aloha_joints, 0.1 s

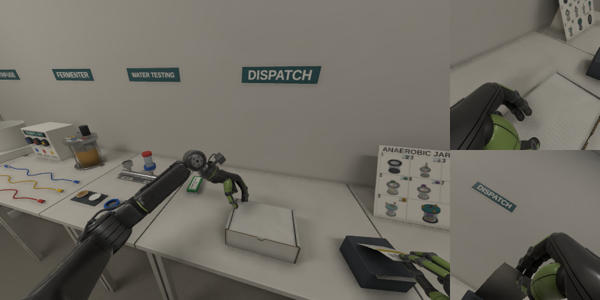R joints 41 95 -87 128 -83 -59 152, 426 -335 947, 91 19 -38, 37 7 93, 0, tips 15 42 123, 23 54 125, 6 53 124, -10 40 61, -21 40 55. L joints 59 34 -43 87 84 -76 24, 530 84 929, -34 -48 -81, -88 47 9, 33, tips 15 -23 125, 23 -71 125, 6 -71 125, -10 -40 66, -21 -39 59. Torso joints 342. Base. Camera 110 23 1342, 87 24 -44, 27 -96 0
[1.037, 0.588, -0.745, 1.525, 1.464, -1.320, 0.424, 0.35, 0.015, -0.023, 0.125, 0.023, -0.071, 0.125, 0.006, -0.071, 0.125, -0.010, -0.040, 0.066, -0.021, -0.039, 0.059, 0.721, 1.666, -1.512, 2.243, -1.451, -1.037, 2.648, 0.00, 0.015, 0.042, 0.123, 0.023, 0.054, 0.125, 0.006, 0.053, 0.124, -0.010, 0.040, 0.061, -0.021, 0.040, 0.055, 0.342, 0.000, 0.000, 0.000]

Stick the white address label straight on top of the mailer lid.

[1.037, 0.588, -0.745, 1.525, 1.464, -1.320, 0.425, 0.35, 0.015, -0.022, 0.125, 0.023, -0.072, 0.126, 0.006, -0.071, 0.125, -0.010, -0.040, 0.066, -0.021, -0.039, 0.060, 0.757, 1.659, -1.465, 2.261, -1.382, -0.976, 2.608, 0.00, 0.016, 0.051, 0.120, 0.022, 0.049, 0.123, 0.005, 0.049, 0.122, -0.010, 0.040, 0.058, -0.021, 0.040, 0.054, 0.342, 0.000, 0.000, 0.000]
